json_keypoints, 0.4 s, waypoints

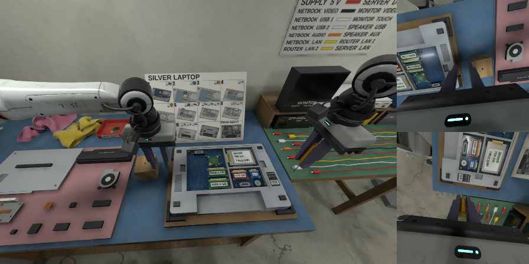R 398 -316 964, 0 0 -100, 100 6 0, 17. L 417 125 915, 1 0 -100, -4 100 -1, 32. Base. Head 0 45. Camera 152 0 1332, 71 0 -71, 0 -100 0
{"right": {"points": [398.1, -316.2, 1083.6, 379.7, -316.7, 963.6, 416.6, -314.5, 963.7]}, "left": {"points": [415.8, 125.4, 1034.7, 416.1, 150.8, 914.6, 418.4, 98.8, 914.8]}, "base": [0.0, 0.0, 0.000], "head": [-0.001, 0.785]}

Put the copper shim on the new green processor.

{"right": {"points": [398.0, -316.0, 1083.6, 388.1, -316.3, 963.6, 408.0, -315.1, 963.6]}, "left": {"points": [375.6, 263.6, 1034.3, 374.3, 290.0, 914.4, 377.1, 238.1, 914.2]}}
